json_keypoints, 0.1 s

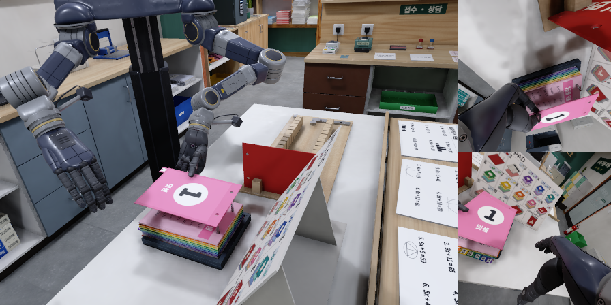R 710 -160 188, 0 0 -100, 81 58 0, 96, tips 15 -12 123, 21 106 124, 4 106 125, -13 107 122, -28 104 102. L 618 59 118, 92 -39 -6, 13 15 98, 0, tips 15 -40 124, 17 -51 125, 7 -45 63, -10 -43 56, -22 -42 51. Base. Camera 1318 5 562, -85 19 -48, 25 97 -6
{"right": {"points": [710.1, -160.5, 307.8, 662.6, -194.0, 187.9, 756.9, -126.4, 187.7], "thumb": [14.9, -12.1, 123.1], "index": [21.1, 105.7, 124.2], "middle": [3.9, 106.3, 125.3], "ring": [-12.6, 106.7, 121.6], "little": [-28.2, 104.4, 102.2]}, "left": {"points": [507.8, 106.0, 126.0, 619.4, 60.7, 128.1, 616.7, 57.7, 108.5], "thumb": [15.1, -40.1, 123.7], "index": [16.7, -51.0, 125.3], "middle": [6.7, -44.8, 63.0], "ring": [-10.4, -42.7, 55.9], "little": [-21.9, -41.9, 50.6]}, "base": [0.0, 0.0, 0.000]}

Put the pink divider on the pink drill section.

{"right": {"points": [710.4, -160.5, 307.7, 662.9, -194.1, 187.8, 757.1, -126.5, 187.6]}, "left": {"points": [508.0, 106.5, 126.2, 619.6, 61.4, 128.1, 617.0, 58.4, 108.5], "thumb": [20.9, -61.1, 114.7], "index": [21.0, -30.9, 116.1], "middle": [6.7, -44.8, 62.9], "ring": [-10.6, -43.0, 55.8], "little": [-21.5, -41.9, 50.5]}, "base": [0.0, 0.1, 0.000]}
